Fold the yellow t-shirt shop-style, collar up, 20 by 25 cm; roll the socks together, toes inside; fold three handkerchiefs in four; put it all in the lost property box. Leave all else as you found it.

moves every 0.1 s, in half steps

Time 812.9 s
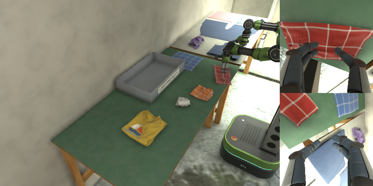C538 R679717663451581532451444567030t500476645i512523647m488523647e774654618 L653739620500600500522500598043t500530646i512471647m488471647e695656534

L499528496
L499532496
L500530498
L502530498
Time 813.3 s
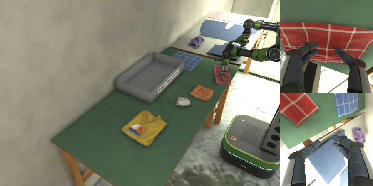C538 R679717663451581532451444567030t500476645i512523647m488523647e774654618 L653743619500600500522500598043t500530646i512471647m488471647e694656535

L502520498
L502512498
hold
hold
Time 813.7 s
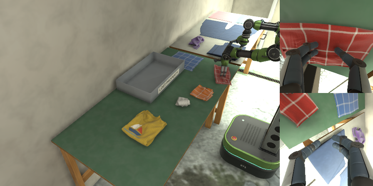C538 R679717663451581532451444567030t500476645i512523647m488523647e774654618 L653746619500600500522500598042t500530646i512471646m488471646e693656536

hold
Lt500496500i500504500m500504500
Lt500495500i500505500m500505500
hold
Lt500495500i500505500m500505500
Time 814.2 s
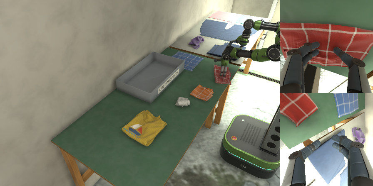C538 R679717663451581532451444567030t500476645i512523647m488523647e774654618 L653746619500600500522500598036t500527645i512475646m488474646e693656536

Lt500495500i500504500m500504500
Lt500495500i500504500m500504500
Lt500495500i500504500m500504500
Lt500495500i500504500m500504500
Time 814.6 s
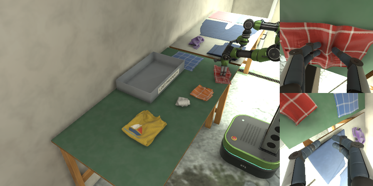C538 R679717663451581532451444567030t500476645i512523647m488523647e774654618 L653746619500600501522499598027t500522645i512479646m488478646e693656536

Lt500496500i500504500m500504500
Lt500496500i500504500m500504500
Lt500496500i500504500m500504500
Lt500496500i500504500m500504500
